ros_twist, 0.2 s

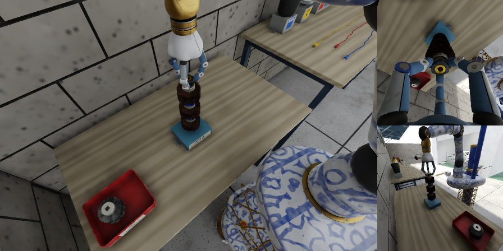R 489 234 312, 0 0 -100, -90 -44 1, 31, tips 0 -24 146, 21 12 146, -20 11 146. Base. Camera 114 390 669, 52 -20 -83, -42 -90 -5

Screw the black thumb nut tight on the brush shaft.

twist: {linear: {x: 0.000, y: 0.000, z: 0.000}, angular: {x: 0.00, y: 0.00, z: 0.00}}
gripper: {position: 0.035}
thumb: {thumb_x: 0.000, thumb_y: -0.010, thumb_z: -0.003}
index: {index_x: 0.009, index_y: 0.009, index_z: -0.001}
middle: {middle_x: -0.009, middle_y: 0.009, middle_z: -0.001}
cmd_vel: {linear: {x: 0.000, y: 0.000}, angular: {z: 0.00}}
